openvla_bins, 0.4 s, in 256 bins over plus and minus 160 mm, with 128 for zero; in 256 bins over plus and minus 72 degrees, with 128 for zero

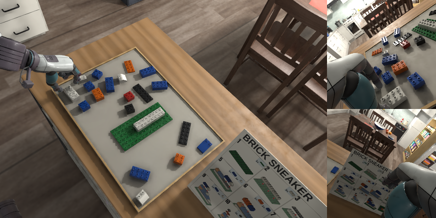R 149 270 425, -12 50 86, 82 -44 37, 119, tips 21 -14 152, 30 130 154, 6 130 155. L -361 -93 923, -9 49 87, -78 51 -37, 25, tips 21 -26 154, 22 -89 155, 8 -55 93. Base. Camera 848, 12 -50 -85

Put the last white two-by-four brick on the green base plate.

128 128 128 128 128 128 255 128 128 128 128 128 128 128 128 128 128 128 128 128 128 128 55 128 128 128 128 128 128 128 128 128 128 128 128
